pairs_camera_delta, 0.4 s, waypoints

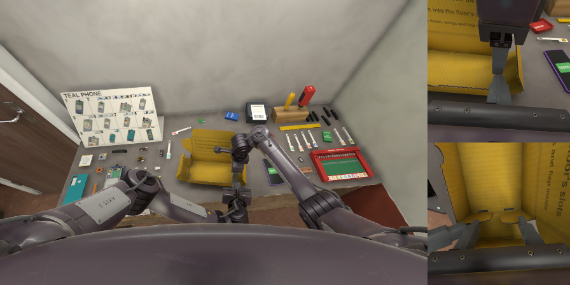R 99 118 805, 0 53 85, 8 -84 53, 67. L 97 175 769, 7 -39 92, 100 7 -5, 0. Base. Head 0 57. Camera 1613, 0 -54 -84

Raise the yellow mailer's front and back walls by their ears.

R: position x=-2 y=+7 z=+7 rotation rx=-0.6 ry=+0.0 rz=-0.1 grip=-18 | L: position x=+0 y=-4 z=+0 rotation rx=-0.7 ry=-0.3 rz=+0.2 grip=+1 | base forward=+0 left=+1 turn_left=+0.0 | head pan=+0.1 tilt=+0.0
